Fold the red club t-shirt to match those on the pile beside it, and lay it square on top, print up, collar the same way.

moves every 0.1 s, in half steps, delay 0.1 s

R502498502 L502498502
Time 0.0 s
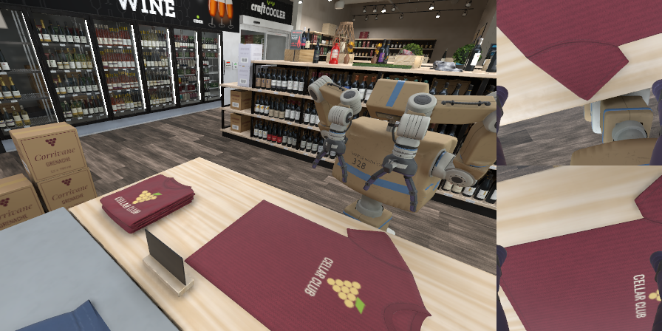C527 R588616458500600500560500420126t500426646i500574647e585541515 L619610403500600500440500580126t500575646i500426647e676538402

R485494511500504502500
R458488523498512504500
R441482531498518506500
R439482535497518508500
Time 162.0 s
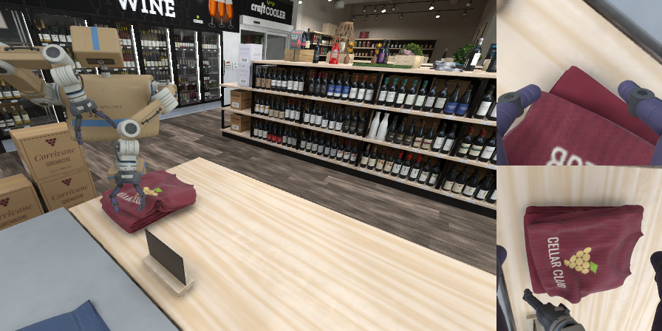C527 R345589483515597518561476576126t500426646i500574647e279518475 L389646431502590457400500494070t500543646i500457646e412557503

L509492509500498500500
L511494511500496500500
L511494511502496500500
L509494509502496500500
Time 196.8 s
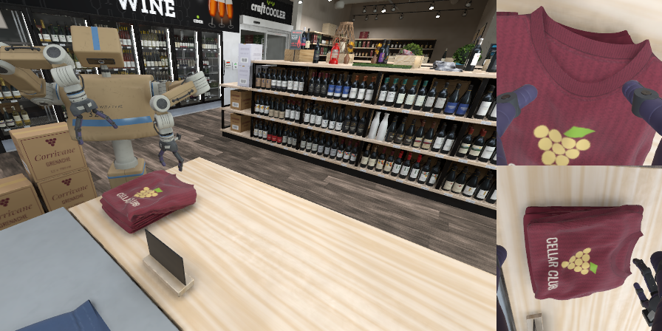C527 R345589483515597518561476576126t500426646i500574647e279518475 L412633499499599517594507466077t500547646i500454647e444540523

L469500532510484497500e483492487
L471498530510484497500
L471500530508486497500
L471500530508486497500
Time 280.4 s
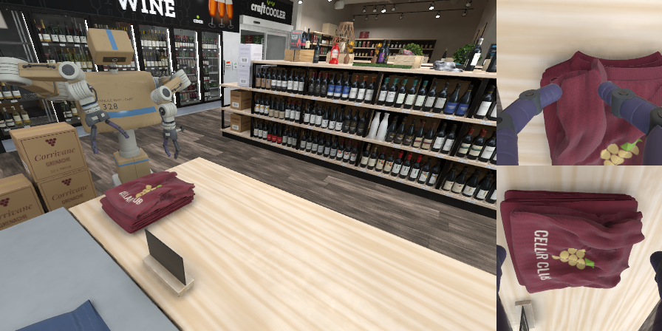C527 R350601492526596507558479579126t500425646i500574647e277529489 L405631523499600501582502443032t500525646i500476646e409544575

R483464483513500511500e516472519 L468496473498506498500
R483464483513502511500e522468524 L470496475498506498500
R483464483511502511500e528468526 L470496475498506498500
R483466485511500511500e532470529 L470496477498506500500
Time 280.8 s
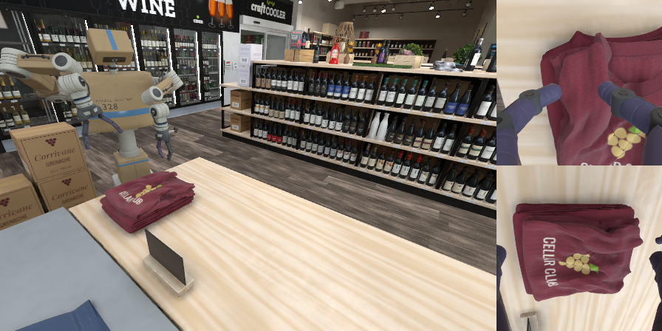C527 R346594487518597516560476576126t500425646i500574647e280522494 L398630516500600500579500439032t500525646i500476646e399545570

R491478491 L481496486
R498490500
hold
hold
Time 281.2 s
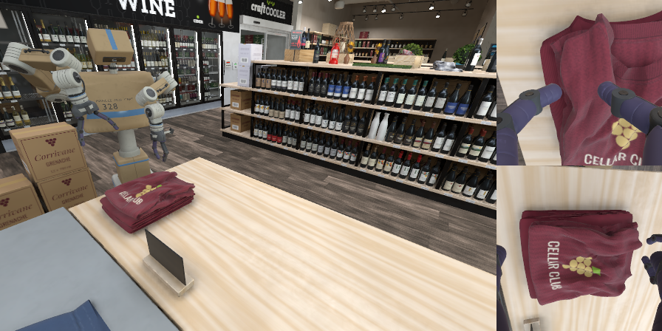C527 R344591486516597519561475576126t500425646i500574647e282519496 L396630514500600500578500438032t500525646i500476646e395546568

hold
hold
R500498506 L501498508
R501498508 L505500510
hold
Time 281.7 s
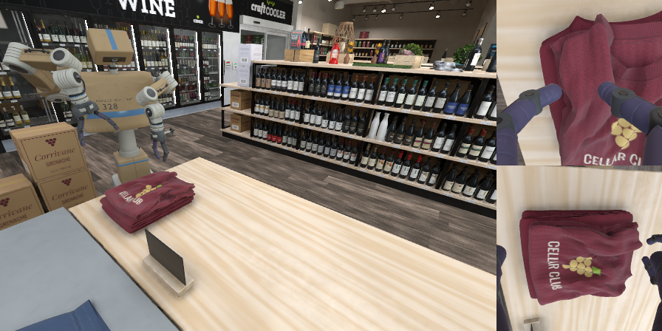C527 R345591486515597519561476576126t500425646i500574647e282519496 L396630514500600500578500438032t500525646i500476646e396546568

hold
R500498504
hold
Lt500503500i500496500
L498500504496492500500t500513500i500487500
L496506502492478499500
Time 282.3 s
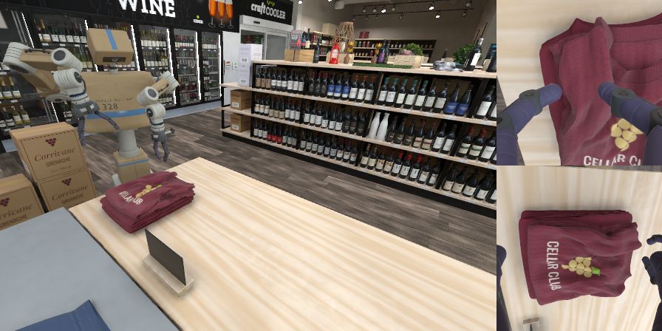C527 R345591486515597519561476576126t500425646i500574647e282519496 L397630514500600499579500438036t500527646i500474646e398546569

L496508502490470499500i500491500
L494508500488470499500
R500498504 L492508499488470499500
L494508498488470501500
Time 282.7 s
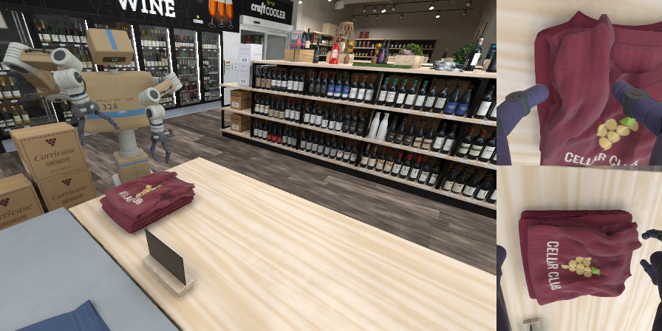C527 R345591486515597519561476576126t500425646i500574647e282519496 L396632513501600493589496454057t500537646i500464646e402547570

L494508498488470501500
L492508499488468499500
L492508499488468499500
L492508497488470501500
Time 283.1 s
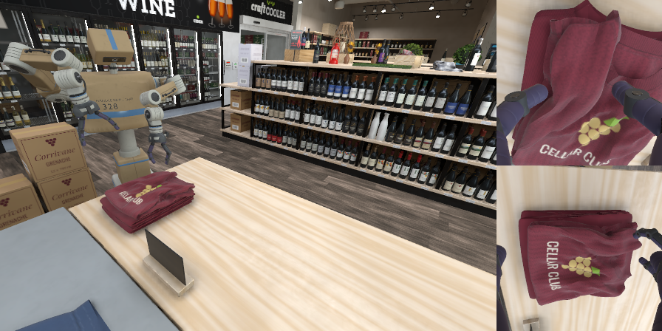C527 R345592486515597519561476576126t500425646i500574647e282519496 L394635512504599485597492476057t500538646i500464646e406549572

L494508498488470501500
L494508498488468499500
L492508497488470499500
L492508497488470499500
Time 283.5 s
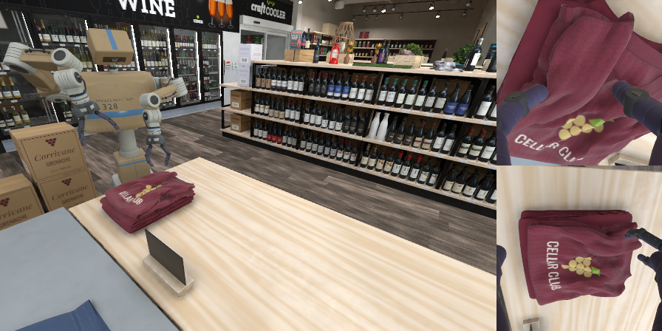C527 R345592486515597519561476576126t500425646i500574647e282519496 L393637511509597478600491500058t500538646i500464646e408553572

L494508498488470499500
L492508497488470499500
L492508497488470501500
L492508497488470501500
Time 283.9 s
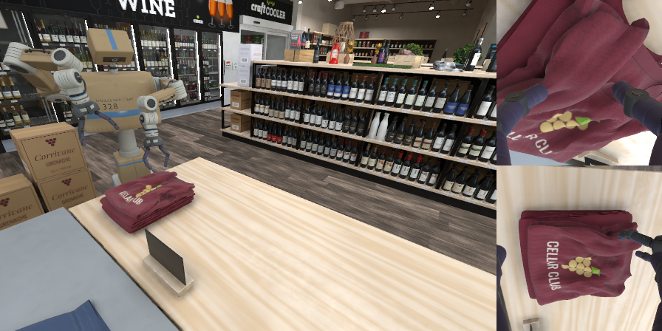C527 R345592486515597519561476576126t500425646i500574647e282519496 L392639509515595472597491524058t500538646i500464646e407556572

L492508497488470499500
L492508495488468499500
L494508496490470499500
L494508498490470499500
